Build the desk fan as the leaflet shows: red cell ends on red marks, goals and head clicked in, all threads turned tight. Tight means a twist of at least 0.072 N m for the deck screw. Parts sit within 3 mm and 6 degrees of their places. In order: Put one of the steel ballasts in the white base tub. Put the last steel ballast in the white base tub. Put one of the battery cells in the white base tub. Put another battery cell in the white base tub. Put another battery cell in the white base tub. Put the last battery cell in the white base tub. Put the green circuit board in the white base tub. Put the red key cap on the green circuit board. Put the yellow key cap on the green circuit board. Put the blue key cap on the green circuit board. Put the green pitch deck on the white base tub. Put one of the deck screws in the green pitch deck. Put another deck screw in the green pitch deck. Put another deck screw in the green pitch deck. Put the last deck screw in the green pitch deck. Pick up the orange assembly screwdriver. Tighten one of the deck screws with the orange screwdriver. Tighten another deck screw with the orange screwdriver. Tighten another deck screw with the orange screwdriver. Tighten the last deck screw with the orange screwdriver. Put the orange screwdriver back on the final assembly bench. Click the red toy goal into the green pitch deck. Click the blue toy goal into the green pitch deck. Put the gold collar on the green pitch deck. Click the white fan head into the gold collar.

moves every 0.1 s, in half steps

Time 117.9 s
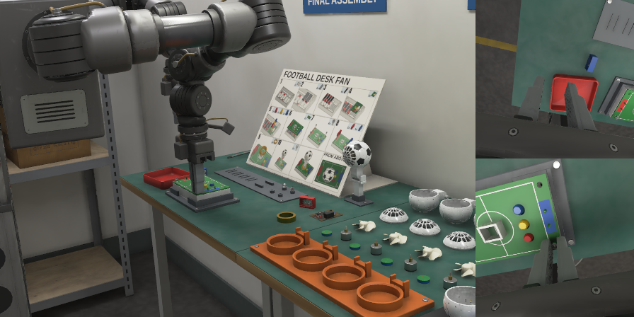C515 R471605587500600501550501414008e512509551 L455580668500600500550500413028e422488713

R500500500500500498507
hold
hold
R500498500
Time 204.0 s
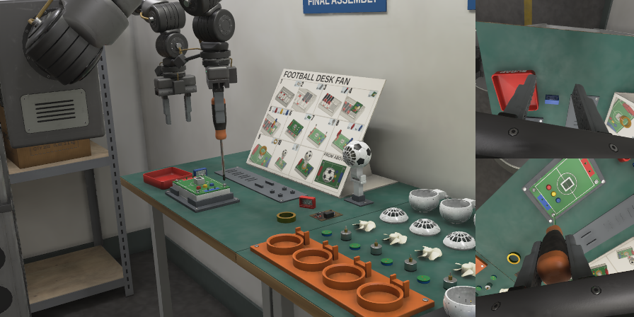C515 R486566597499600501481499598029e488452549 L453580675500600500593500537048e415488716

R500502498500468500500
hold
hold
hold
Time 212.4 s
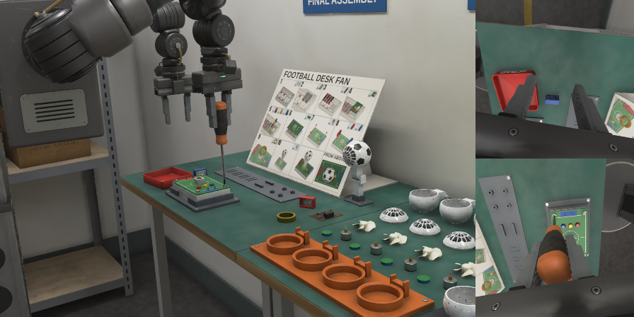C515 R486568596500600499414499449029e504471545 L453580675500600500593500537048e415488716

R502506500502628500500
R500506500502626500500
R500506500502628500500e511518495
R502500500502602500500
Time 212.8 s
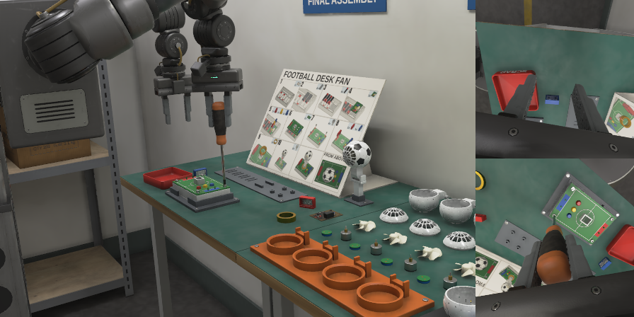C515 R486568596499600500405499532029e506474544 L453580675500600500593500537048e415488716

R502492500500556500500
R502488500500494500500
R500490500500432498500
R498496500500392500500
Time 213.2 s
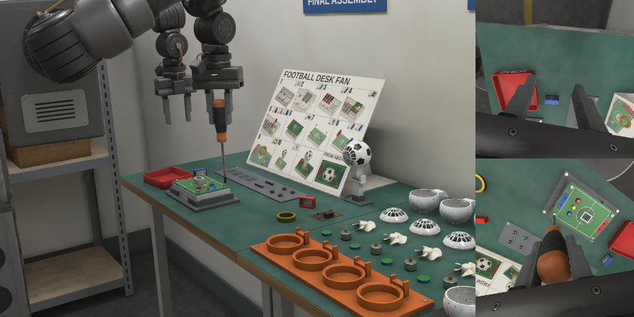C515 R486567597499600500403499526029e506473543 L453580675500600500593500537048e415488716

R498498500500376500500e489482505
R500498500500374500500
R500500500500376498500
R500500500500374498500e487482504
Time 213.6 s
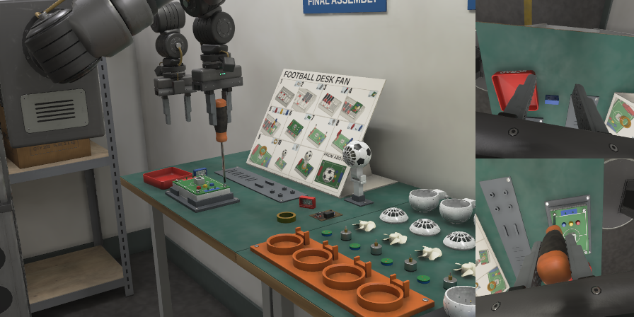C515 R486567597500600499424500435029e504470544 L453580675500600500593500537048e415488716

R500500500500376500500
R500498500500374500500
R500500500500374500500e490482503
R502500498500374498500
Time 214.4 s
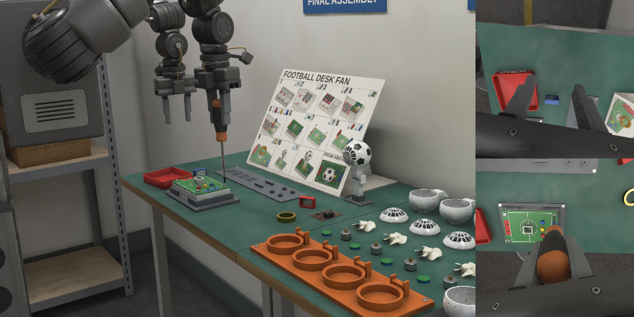C515 R486567597501600500577500436029e499463545 L453580675500600500593500537048e415488716

R500500500500376500500e488486502
R500500500500374500500
R500498500500374500500
R498498500500374500500e487484504
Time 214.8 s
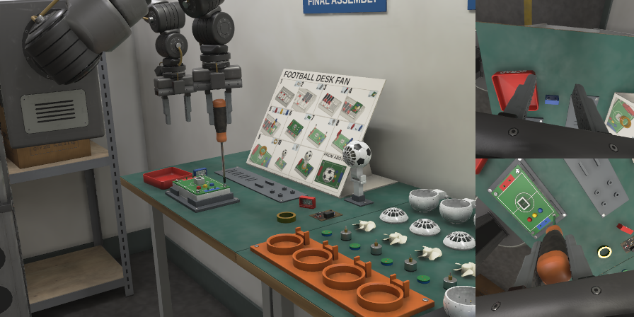C515 R486567597500600501598499518029e497461546 L453580675500600500593500537048e415488716

R500498500500374500500
R500500500500376498500
R500500500500374500500e485486506
R500504500500402500500
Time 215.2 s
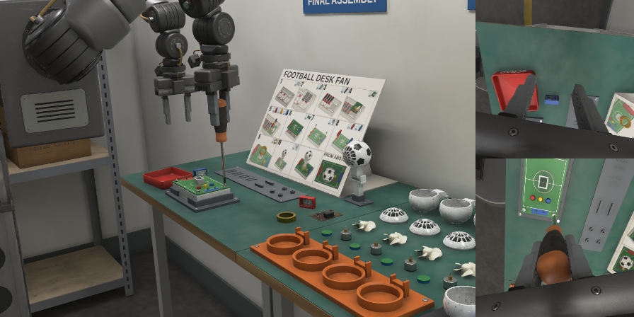C515 R486567597500600501551499586029e495458547 L453580675500600500593500537048e415488716

R500512500500448500500
R500516498500510500500
R500510498500570500500
R500506500502610500500e513514496
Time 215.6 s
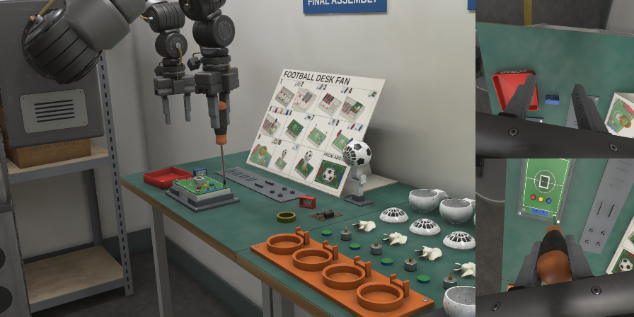C515 R486568597500600501557499582029e495459548 L453580675500600500593500537048e415488716

R500506500502624500500
R502506500502626500500
R502506500500626500500
R502506500502628500500e515518496
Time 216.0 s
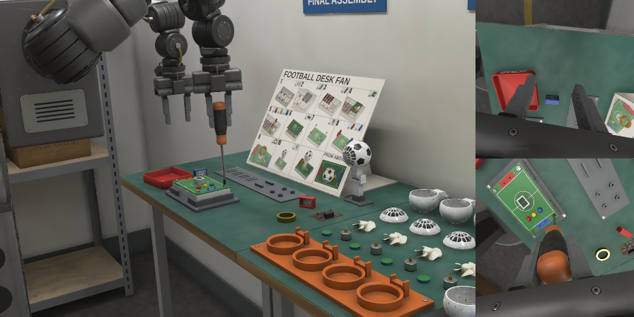C515 R486569597501600500600499500029e498462547 L453580675500600500593500537048e415488716

R500506500502628500500
R500506500502628500500
R500506500502628500500e512518498
R502506500502628500500
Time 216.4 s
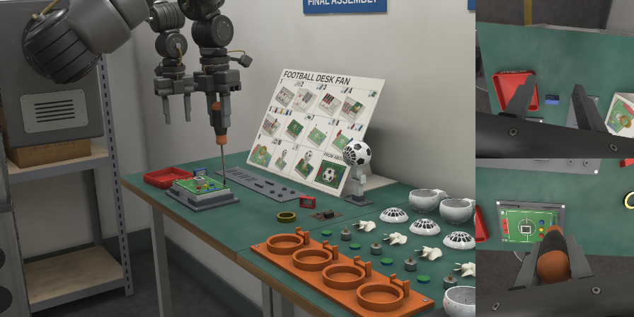C515 R486569596501600500564499423029e500465546 L453580675500600500593500537048e415488716

R502506500502626500500
R502506500502626500500
R502506500502626500500e512518498
R502506502502628500500
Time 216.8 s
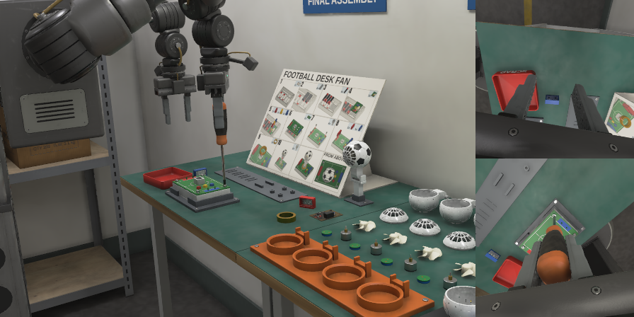C515 R486569596501600499484499401029e502468545 L453580675500600500593500537048e415488716

R500506502502628500500
R500506502502628500500e513522496
R502506500502628500500
R502506500502628500500
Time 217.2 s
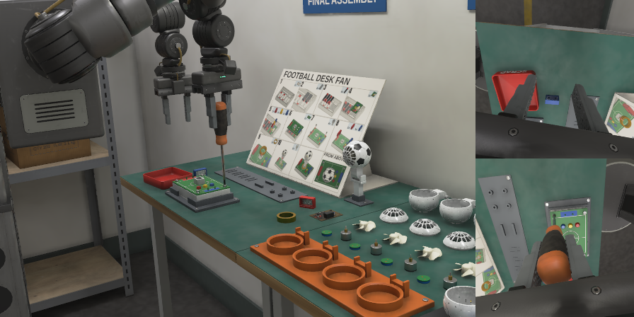C515 R486569596500600499414499449029e504471545 L453580675500600500593500537048e415488716

R502506500502628500500e513522494
R502506500502628500500
R502506500502628500500
R502506502500602500500
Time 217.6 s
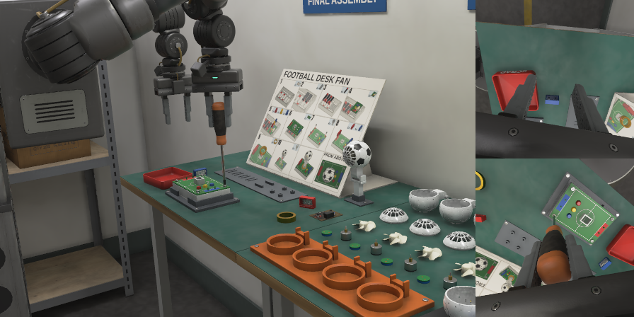C515 R486569596499600500405499532029e507475544 L453580675500600500593500537048e415488716

R502506500500556500500e504508501
hold
hold
hold
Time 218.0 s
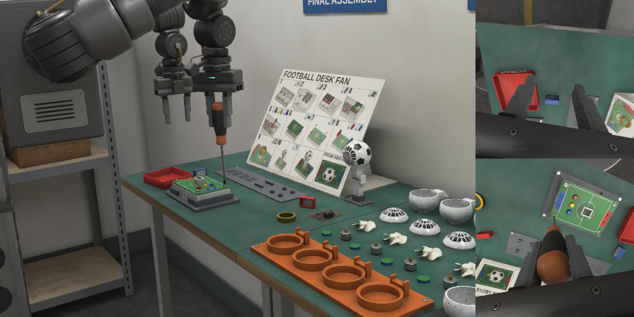C515 R486569596499600500411499545029e507476544 L453580675500600500593500537048e415488716

R500496500502502500500
R500488500502496500500
R500488500500454500500
R500492500500406498500
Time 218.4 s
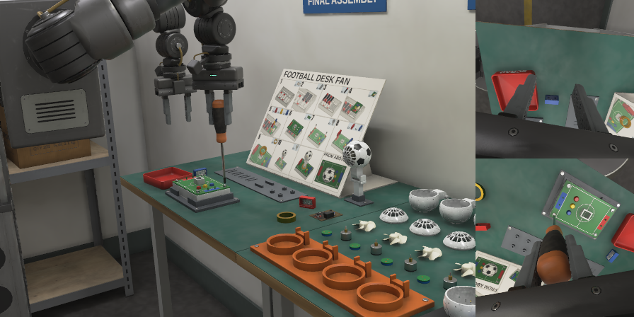C515 R486567596499600500404499526029e507474543 L453580675500600500593500537048e415488716

R500498500500378498500e489480505
R500500500500374500500
R500500498500376500500
R500500498500376500500e487480504
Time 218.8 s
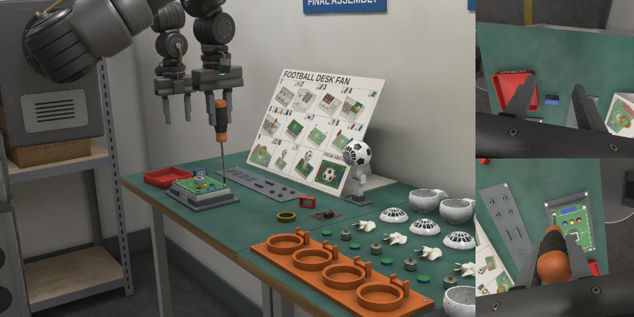C515 R486567596500600500417499444029e505471544 L453580675500600500593500537048e415488716

R500498500500376498500
R500498500500376498500
R500498500500374498500e487484504
R502500500500374500500
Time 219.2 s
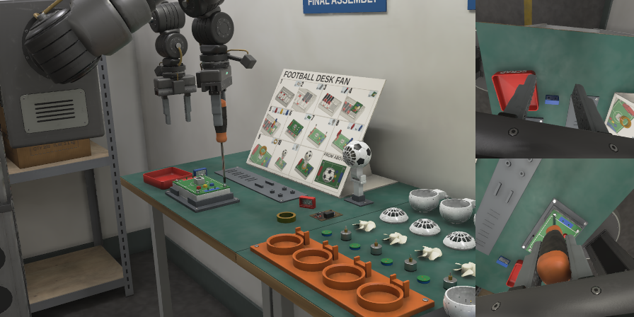C515 R486567596501600500490500401029e502467545 L453580675500600500593500537048e415488716

R502500500500376500500e487482504
R500500500500376500500
R498498500500376498500
R498498500500374498500e488484502
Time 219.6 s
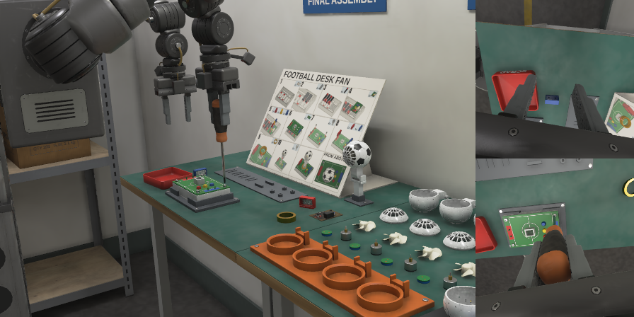C515 R486567597501600500569499428029e500464545 L453580675500600500593500537048e415488716

R500500500500374500500
R500500500500374500500e488484502
R500500500500376500500
R500498498500374500500
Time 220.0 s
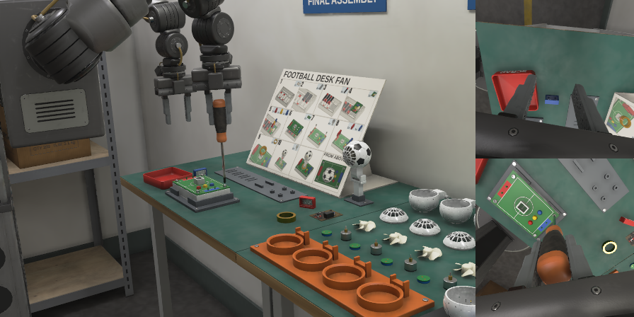C515 R486567597501600501600499506029e498461546 L453580675500600500593500537048e415488716

R500498500500374500500e488484502
R500498500500374500500
R500500500500376498500
R498502500500384500500
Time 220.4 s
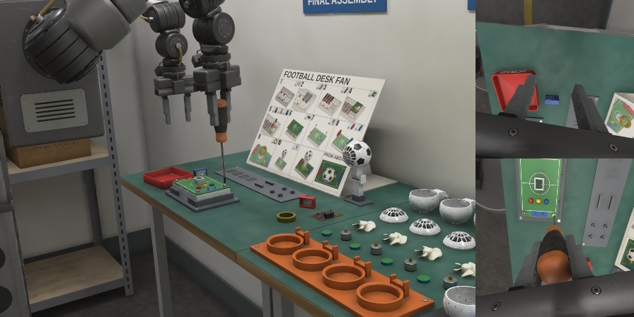C515 R486567597500600502560499580029e495458547 L453580675500600500593500537048e415488716

R500508500500422500500e491496507
R500514498500476500500
R500512500500542500500
R500506500500592500500
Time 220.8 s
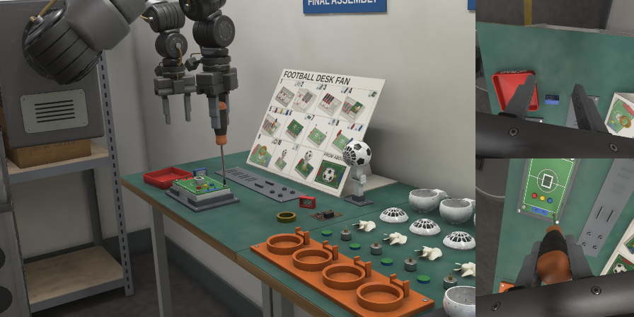C515 R486569597500600501557499582029e495459548 L453580675500600500593500537048e415488716

R500504500500620500500e514516498
R502504500502626500500
R500504500502628500500
R500504500502628500500e513518496
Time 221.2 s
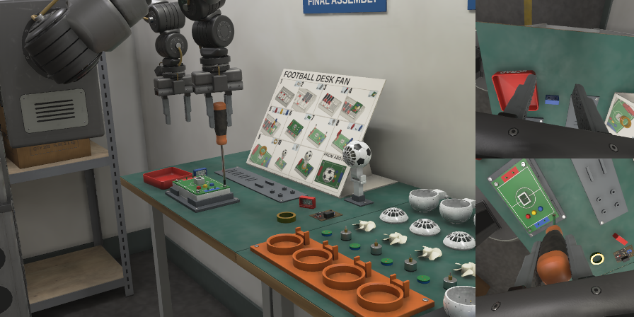C515 R486569597501600501599499511029e498462547 L453580675500600500593500537048e415488716

R500506500502628500500
R500506500502628500500
R500504500502628500500e512518498
R502504500502628502500
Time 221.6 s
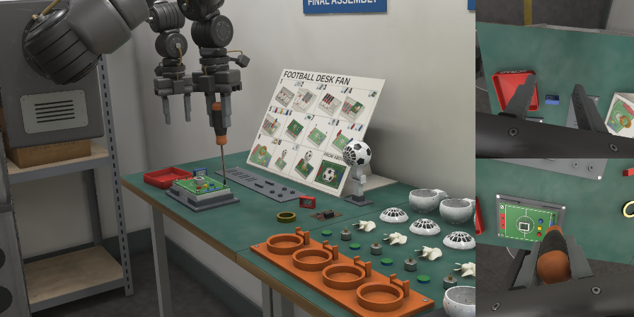C515 R486569596501600500573499432029e500465546 L453580675500600500593500537048e415488716

R502506500502628502500
R500506500502628500500e512518498
R500504500502626500500
R500504502502628500500
